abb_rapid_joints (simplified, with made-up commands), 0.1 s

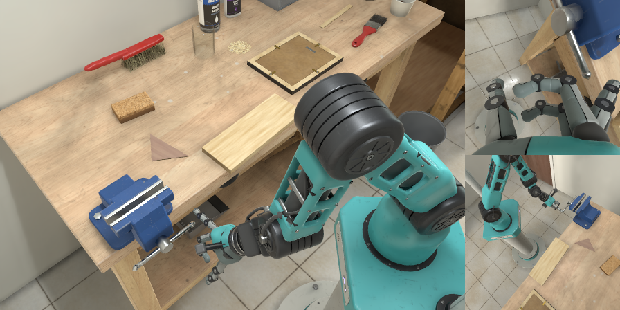R joints -24 36 142 28 -28 94, 457 55 905, 63 -17 -76, 29 -85 43, 106, tips 0 -64 122, 19 -18 82, 0 87 107, -19 -18 82. Camera 378 441 1721, 3 -63 -78, -100 -4 0
MoveAbsJ [-24.2,35.8,141.6,27.8,-27.9,94.0], v10, fine, tool0;
g_MoveTo 105.9;
Set_thumb [0.0,-64.3,121.7];
Set_index [19.3,-18.2,82.1];
Set_middle [0.0,87.5,107.3];
Set_ring [-19.3,-18.2,82.1];

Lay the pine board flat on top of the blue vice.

MoveAbsJ [-6.8,31.6,141.3,10.2,-24.6,73.1], v800, fine, tool0;
Set_thumb [0.0,-63.8,121.9];
Set_index [19.3,-18.1,82.0];
Set_middle [0.0,87.6,107.6];
Set_ring [-19.3,-18.1,82.0];
